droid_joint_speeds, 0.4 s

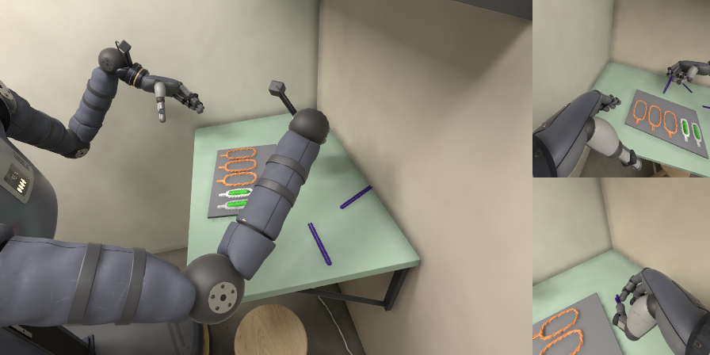R joints 50 15 -31 75 62 -66 26, 658 -19 91, -18 64 -74, 97 25 -1, 0, tips 18 36 107, 19 55 109, 7 44 65, -10 42 58, -22 41 53. L joints 10 39 12 130 66 -86 53, 457 231 143, 3 -69 -72, -99 -14 9, 96, tips 15 12 123, 21 -106 124, 4 -106 125, -13 -107 122, -28 -104 102. Torso joints 477. Base. Camera 324 -533 491, 34 69 -65, 86 -51 -10

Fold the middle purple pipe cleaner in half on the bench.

[-0.06, 0.05, 0.10, -0.10, 0.17, 0.05, -0.20, 1.00, 0.000, 0.000, 0.000, 0.000, 0.000, 0.000, 0.000, 0.000, 0.000, 0.000, 0.000, 0.000, 0.000, 0.000, 0.000, 0.00, 0.00, 0.00, 0.00, 0.00, 0.00, 0.00, 0.00, 0.000, 0.000, 0.000, 0.000, 0.000, 0.000, 0.000, 0.000, 0.000, 0.000, 0.000, 0.000, 0.000, 0.000, 0.000, 0.000, 0.000, 0.000, 0.000]
